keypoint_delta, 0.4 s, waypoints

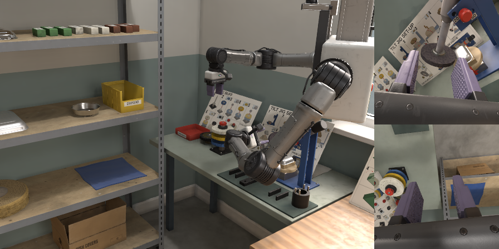R 139 458 1774, 0 100 -1, -75 -1 -66, 46. L 358 635 1676, 84 9 53, 26 80 -54, 50. Base. Camera 888, 1 33 94, 100 -2 0

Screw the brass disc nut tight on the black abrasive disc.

done
